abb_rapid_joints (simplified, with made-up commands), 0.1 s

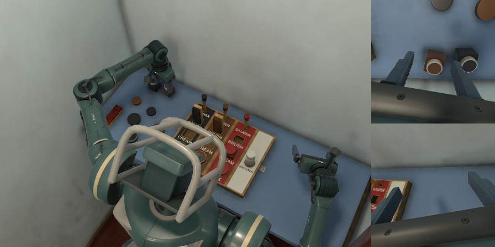R joints 11 28 6 124 -131 77 3, 502 -249 127, 74 40 -55, 35 -92 -19, 110. L joints 89 56 -92 77 90 -88 9, 526 385 86, -1 0 -100, 21 98 0, 62. Torso joints 337. Base. Camera -233 -288 1369, 42 33 -84, 52 -85 -7
T_ROB_R: MoveAbsJ [11.0,27.8,6.4,123.8,-131.4,77.1,2.7], v10, fine, tool0;
T_ROB_R: g_MoveTo 109.8;
T_ROB_L: MoveAbsJ [89.0,56.0,-91.7,77.2,90.2,-87.7,9.1], v10, fine, tool0;
T_ROB_L: g_MoveTo 61.8;
Set_torso [336.8];
Set_base [0.0,0.0,0.0];

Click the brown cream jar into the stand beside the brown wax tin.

T_ROB_L: MoveAbsJ [88.1,50.7,-91.3,68.0,89.6,-87.1,5.3], v400, fine, tool0;
Set_base [0.2,-0.1,0.0];
